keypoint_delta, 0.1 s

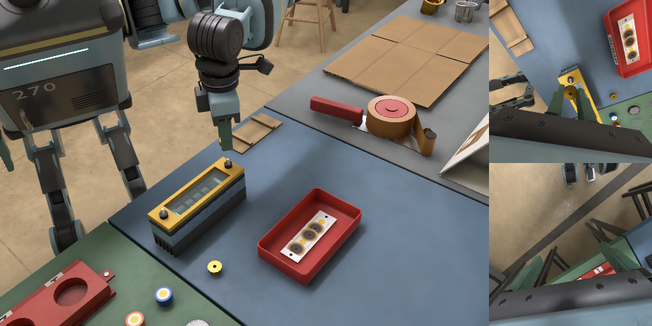R -515 557 633, 0 100 0, 91 0 40, 110. L -66 563 710, -1 100 0, 18 0 -98, 23. Base. Camera 715, -4 66 75, 100 5 0

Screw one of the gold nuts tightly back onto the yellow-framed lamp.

L501514501498500504500500495 B500500500
